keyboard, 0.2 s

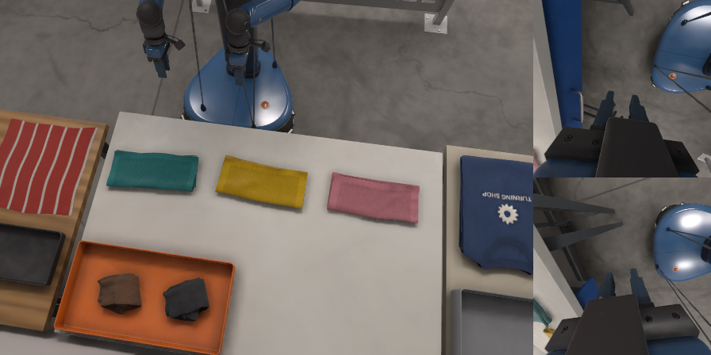R -382 1192 800, -4 96 -27, 14 27 95, 30. L -109 1191 765, -4 96 -27, 14 28 95, 30. Base. Camera 2039, -1 95 32, 100 1 0

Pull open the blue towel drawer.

R> f13 L> f13
